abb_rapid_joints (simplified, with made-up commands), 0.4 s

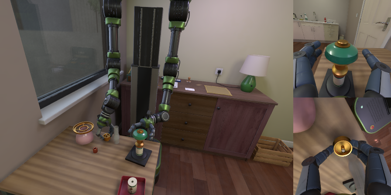R joints -16 1 66 -37 -50 -108, 459 -155 793, -6 4 -100, -81 58 7, 38, tips 0 -27 145, 12 28 146, -12 28 147. L joints -6 1 43 126 -60 -55, 546 83 919, 98 -19 0, -19 -98 0, 105, tips 0 61 146, 12 -61 147, -12 -60 147. Torso joints 820. Base. Camera 1175 179 1420, -91 -11 -41, -14 99 6
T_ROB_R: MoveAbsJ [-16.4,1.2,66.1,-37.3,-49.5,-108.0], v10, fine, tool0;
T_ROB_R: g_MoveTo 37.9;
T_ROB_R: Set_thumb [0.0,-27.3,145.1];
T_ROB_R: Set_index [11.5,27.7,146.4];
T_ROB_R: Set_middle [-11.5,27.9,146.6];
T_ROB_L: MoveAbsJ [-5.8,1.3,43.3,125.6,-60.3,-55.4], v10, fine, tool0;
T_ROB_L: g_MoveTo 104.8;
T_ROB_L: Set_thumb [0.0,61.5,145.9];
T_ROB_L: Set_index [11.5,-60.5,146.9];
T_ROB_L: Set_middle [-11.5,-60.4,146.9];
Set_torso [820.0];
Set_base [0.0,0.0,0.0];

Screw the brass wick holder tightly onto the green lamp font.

T_ROB_R: MoveAbsJ [-16.4,-0.6,72.3,-35.3,-53.0,-111.3], v80, fine, tool0;
T_ROB_R: g_MoveTo 22.0;
T_ROB_R: Set_thumb [0.0,-11.7,140.9];
T_ROB_R: Set_index [11.5,15.7,143.3];
T_ROB_R: Set_middle [-11.5,15.5,143.5];
T_ROB_L: MoveAbsJ [-5.8,1.3,43.4,125.6,-60.3,-55.4], v10, fine, tool0;
T_ROB_L: g_MoveTo 84.5;
T_ROB_L: Set_thumb [0.0,50.5,145.9];
T_ROB_L: Set_index [11.5,-49.3,146.9];
T_ROB_L: Set_middle [-11.5,-49.2,146.9];
